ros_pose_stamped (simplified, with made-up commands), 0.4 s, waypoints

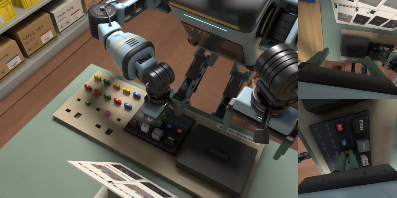R 502 38 51, 0 1 -100, 99 12 0, 12. L 554 332 286, 0 0 -100, 0 -100 0, 110. Camera 941 368 819, -49 -42 -76, -61 79 -3
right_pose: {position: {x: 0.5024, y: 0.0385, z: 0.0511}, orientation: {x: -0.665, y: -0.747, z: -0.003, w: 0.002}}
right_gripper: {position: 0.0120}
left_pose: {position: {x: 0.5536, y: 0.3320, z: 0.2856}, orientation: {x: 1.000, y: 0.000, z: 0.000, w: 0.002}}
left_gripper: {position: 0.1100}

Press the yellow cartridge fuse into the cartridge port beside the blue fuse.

right_pose: {position: {x: 0.5026, y: 0.0384, z: 0.0501}, orientation: {x: -0.668, y: -0.745, z: 0.000, w: 0.001}}
right_gripper: {position: 0.0240}
left_pose: {position: {x: 0.5544, y: 0.3324, z: 0.2853}, orientation: {x: 1.000, y: 0.000, z: 0.000, w: 0.000}}
